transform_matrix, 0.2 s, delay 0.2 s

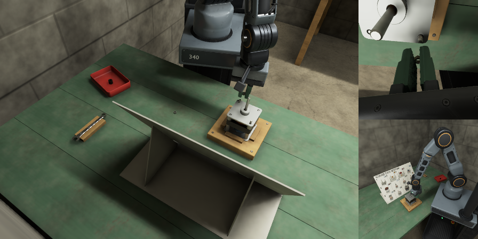R 337 128 928, 0 0 -100, -13 -99 0, 9. Base. Camera 967 16 1465, -66 -10 -74, -16 99 1
matrix: 0.991 -0.132 0.004 0.337 -0.132 -0.991 -0.001 0.128 0.004 0.001 -1.000 0.928; gripper: 0.009
base: 0.000 0.000 0.000

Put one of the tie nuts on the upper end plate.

matrix: 0.997 -0.073 0.007 0.338 -0.073 -0.997 0.002 0.127 0.007 -0.002 -1.000 0.928; gripper: 0.000
